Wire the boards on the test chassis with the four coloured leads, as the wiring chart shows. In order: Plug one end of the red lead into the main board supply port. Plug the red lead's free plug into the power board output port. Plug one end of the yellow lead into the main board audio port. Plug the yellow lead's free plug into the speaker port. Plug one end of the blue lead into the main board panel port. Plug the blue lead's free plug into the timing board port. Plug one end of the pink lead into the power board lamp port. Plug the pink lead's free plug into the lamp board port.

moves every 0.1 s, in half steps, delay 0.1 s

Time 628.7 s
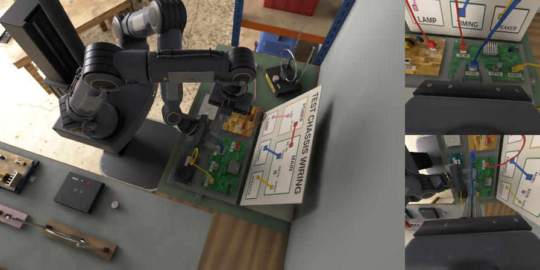C564 R509684352485599498594513469002e438623352 L506740357572566478468502405029e466637414

R498498502504500513500 L491406557529500494500
R498498502503500509500 L501402563531500493500
R498498502 L507408562529500492500
R498500500500500500500 L508424552521500495500
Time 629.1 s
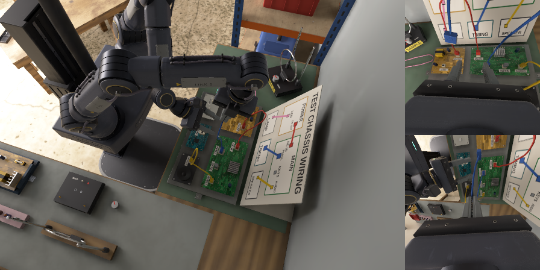C564 R508684352475597501592524469002e445628353 L504721368575566490469522408049e459624426

L509446538510498498500
L505468523
R498498502 L502484510
hold
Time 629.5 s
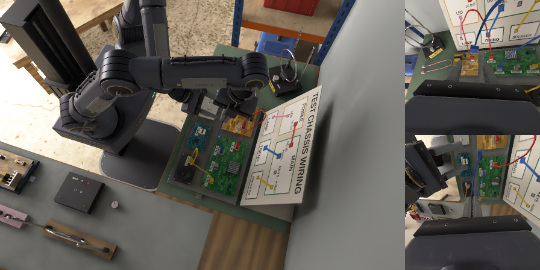C564 R509684352475597501592525469002e445629352 L505709376576565497470532410049e455618436

L500496502500500500500
hold
hold
L517506492502502500500
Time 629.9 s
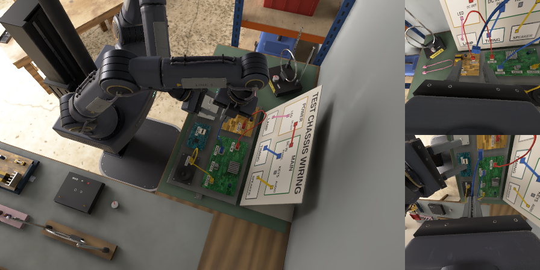C564 R508684352475597501592524469002e445628353 L506708377576565497470532410049e455618437

L537512483506504499500
L549514481506504499500
L545510482504504501500
L534504487
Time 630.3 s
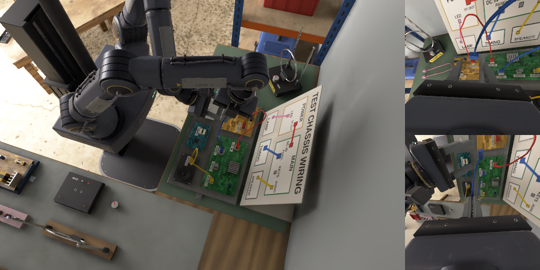C564 R509684352475597501592524469002e445628353 L512710374576565498468535412049e458620434

L522500491
L511500496
L504498499
hold
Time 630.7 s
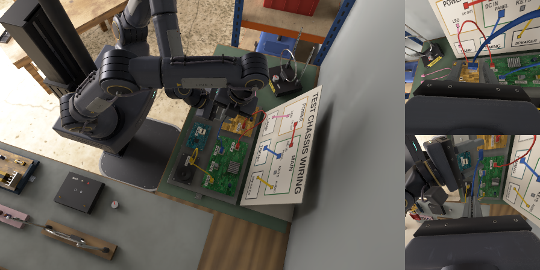C564 R508684352475597501592524469002e445628353 L518711372576565498467535413049e461622432

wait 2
L498498502500500500460
L498498502500500500460
L498498500500500498460
hold
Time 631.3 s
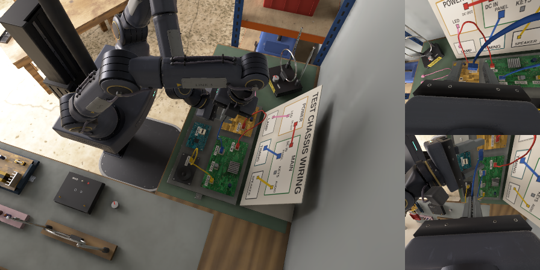C564 R508684352475597501592524469002e445628353 L518711372576565498467535413049e461622432

hold
L500500502500500500465
hold
hold
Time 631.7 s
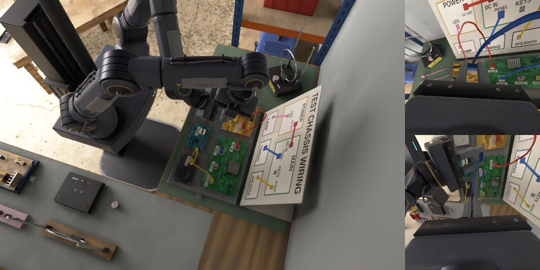C564 R508684352475597501592524469002e445628353 L518711372576565498467536413022e461622432

L498498502
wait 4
R497518508 L479512505493500503500
R496542516 L456526510485500504500
R494564523 L435542513479498505500
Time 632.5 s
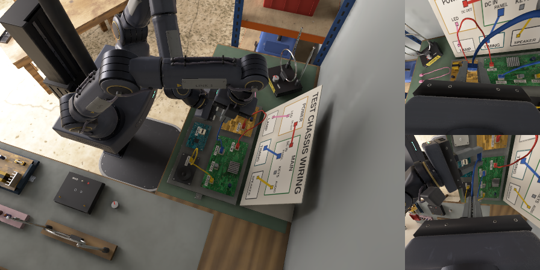C564 R508687352475597501592525469002e444628353 L516713372575565496467533412022e461622432

R492580527 L421556515475498506500
R492590529 L417566514473498508500
R492590529 L423568515473498508500
R493590531 L431578512473496506500
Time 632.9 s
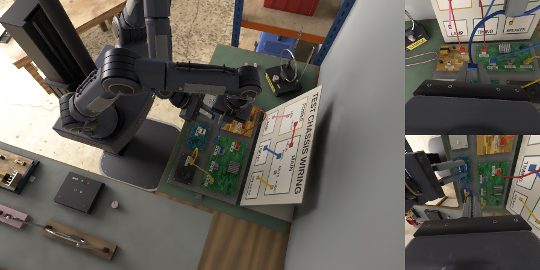C564 R507704358474597501592525469002e445629354 L500725375573567484467514407022e459622431

R494584529 L444580508477496507500
R493568523 L467570501485498504500
R493550517 L486556500
R496532512 L498538500
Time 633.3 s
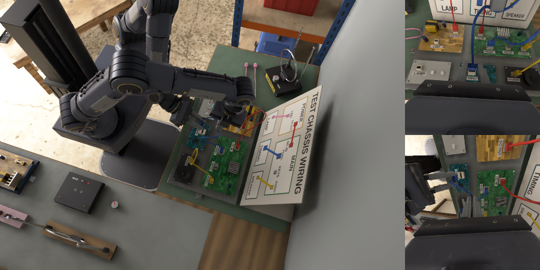C564 R506720363474597501592525469002e449632356 L491739376571567476468501405022e462629420

R497520508 L502524498
L502512498
L500502500
R498498502
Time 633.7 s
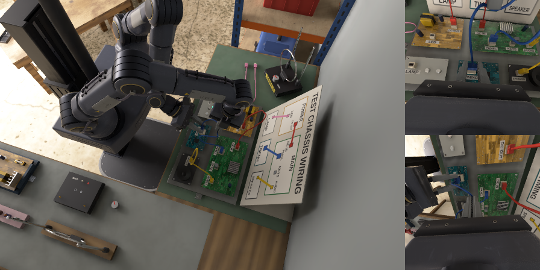C564 R506725365475597501592524469002e450633357 L491745376571566476468500405022e465634416

hold
hold
L500502500
L502506500502500502500
L502508500
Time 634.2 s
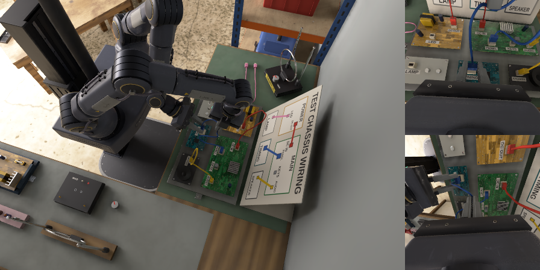C564 R505725365475597501592524469002e450633357 L491746375571567476468500405022e465635416

L502508500500500500500
L500510500
L500512500
R500500500 L500516500
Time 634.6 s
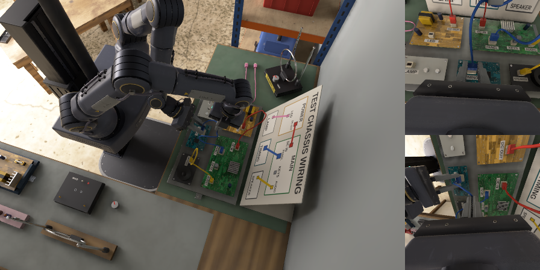C564 R505725365475597501592524469002e450633357 L491747375571567477468500405022e466636415

L500518500
L500522500
L500520500
L500526500
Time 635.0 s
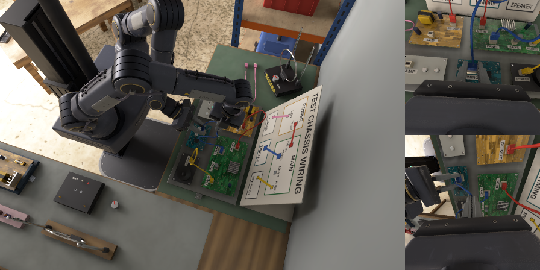C564 R505725365475597501592524469002e450633357 L491748375572566477468501405022e466637413

L500530500
L500500500500500500500
L500500500501502504500
hold
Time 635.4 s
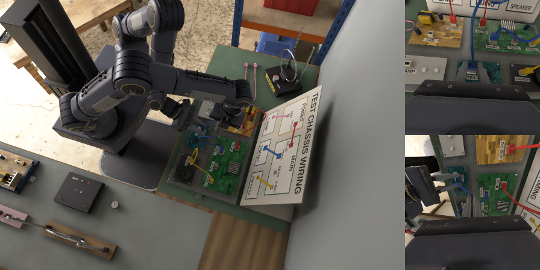C564 R506725364475597501592525469002e450633357 L491748375572565476468500405022e466638413

hold
hold
hold
L500498500502500502500
L500496500
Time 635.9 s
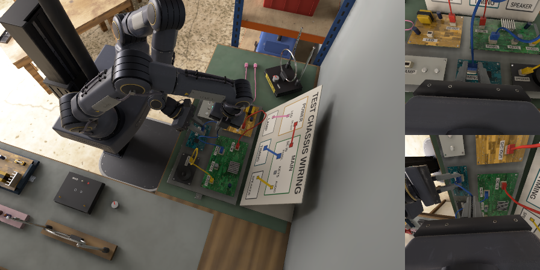C564 R506725365475597501592524469002e450633357 L491748375571566476468500405022e466637414

hold
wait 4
R498500502500500500511 L500496502498500498510
L500496502498500498507
hold
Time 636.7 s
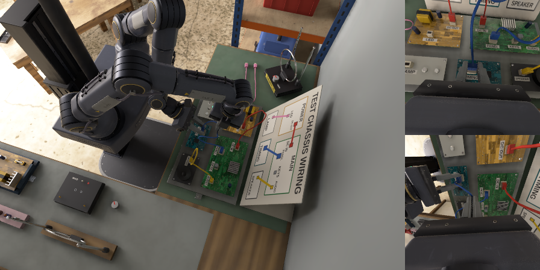C564 R506725365475597501592524469002e450633357 L491748375570567476468500405022e466637415

L498496502
hold
hold
hold
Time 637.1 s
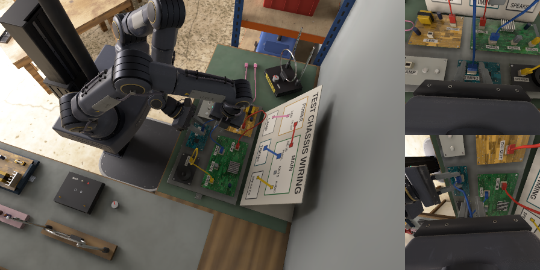C564 R505725365475597501592525469013e450633357 L492748375570567476468500405029e466636415

hold
R498472500500500500527 L482482510
R498440502 L470464522502502502500
R497408506 L490448543501512504500
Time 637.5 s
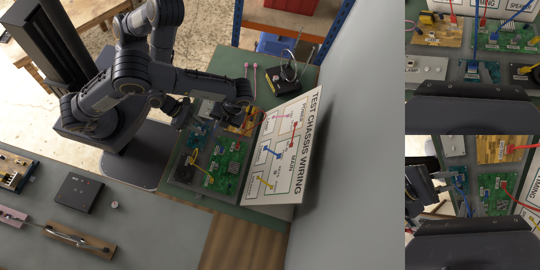C564 R506721364474597502592525469013e450633357 L489746377570567476468500405029e466635415

R497396510503502496500 L521444560503522507500
R500414514511510483500 L547452566507534509500
R497442518520520473500 L558462559508544511500
R496456524525526465500 L564468556508548513500
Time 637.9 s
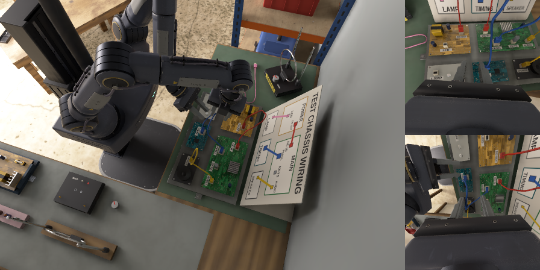C564 R506703367483598508592519466040e442626356 L495735388560572466450501414029e465623437

R497462534527526466500 L567472554508548513500
R496470544529528466500 L571472555510548512500
R494480552531532470500 L569474553513548510500
R494492556530534474500 L567476552513548510500
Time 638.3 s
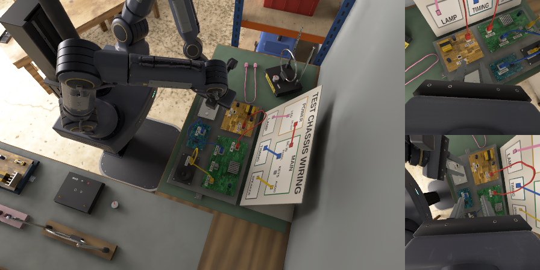C564 R505696375511595529586505450040e426617349 L510729400539579453423501437029e463618464

R495502558530534478500 L567480552513548508500
R495510562529536480500 L567486552513548506500
R495516564529540482500 L569496553515548506500e546532517
R495524562526542486500 L565514552516548504500
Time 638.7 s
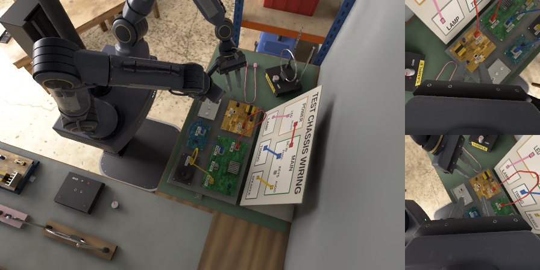C564 R504697387535584542571506430040e416613346 L525726412518586451405501468029e466621472

R495532562524546489500 L559536549516548504500
R495544560521548493500 L545560537516544502500
R496552556515548494500 L531576525514540502500
R494560552509550497500 L514578512508524501500
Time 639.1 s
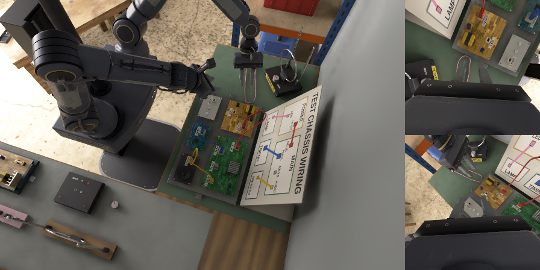C564 R503705400555574540544516411040e415612350 L537735421500591459400500502029e479631472

R497564546502550498500e528506625 L503568505
R498568540494552497500e524518649 L498550502500500498500
R500572530488552496500e511534673 L498534500
R503564521485546494500e490550678 L498514498
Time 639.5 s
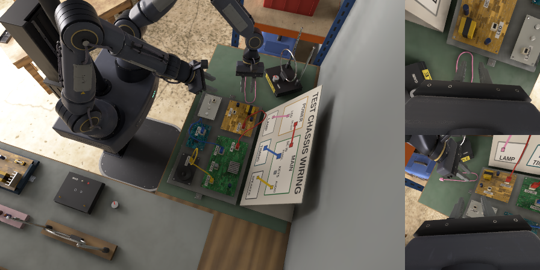C564 R503720410566573516508515401040e421613375 L538749422496592461400500509029e488641470

R506554517485540494500e477564668
R506546511485536492500e485564631
R507538505487532492500e504554580
R504532501491526495500e516540543 L498500498
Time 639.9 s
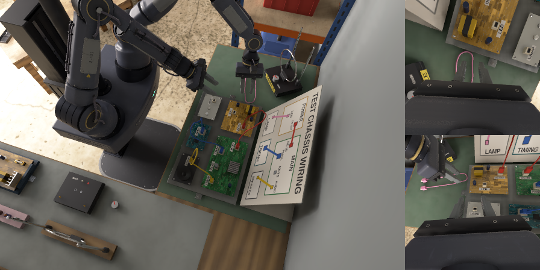C564 R505731413571569488480504402040e418625409 L538750422497592461400500509029e489642470

R500522498494518497500e515526522
R498512498496512499500e510516512
R498504500e507508505
Re504502501
